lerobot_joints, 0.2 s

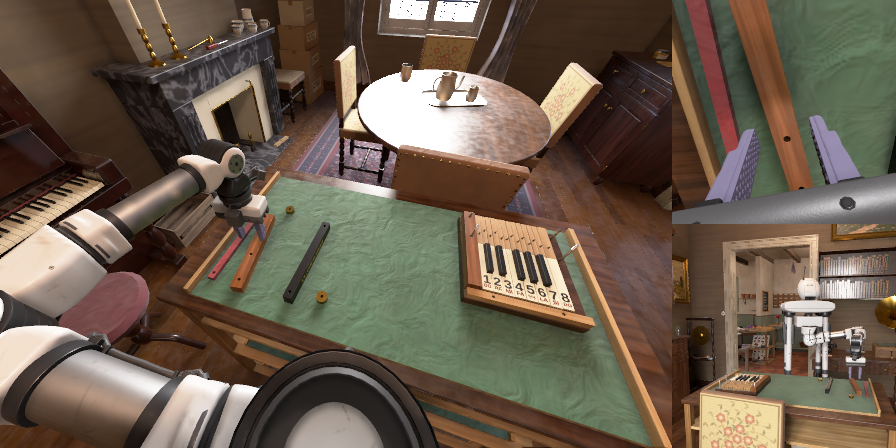R joints -81 99 89 109 81 88 -17, 662 210 86, 0 0 -100, -19 -98 0, 45. Torso joints 622. Base. Head -1 47. Camera 249 -1 572, 68 -1 -74, -2 -100 0
{"j1.pos": -81.4, "j2.pos": 99.2, "j3.pos": 89.4, "j4.pos": 109.3, "j5.pos": 81.2, "j6.pos": 87.6, "j7.pos": -16.9, "grip.pos": 41, "t1.pos": 621.9, "forward.pos": 0.0, "left.pos": 0.0, "turn_left.pos": 0.0, "pan.pos": -1.0, "tilt.pos": 47.5}

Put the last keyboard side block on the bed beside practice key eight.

{"j1.pos": -81.6, "j2.pos": 99.2, "j3.pos": 89.6, "j4.pos": 109.0, "j5.pos": 81.4, "j6.pos": 87.5, "j7.pos": -17.6, "grip.pos": 41, "t1.pos": 621.9, "forward.pos": 0.0, "left.pos": 0.0, "turn_left.pos": 0.0, "pan.pos": -0.9, "tilt.pos": 47.4}
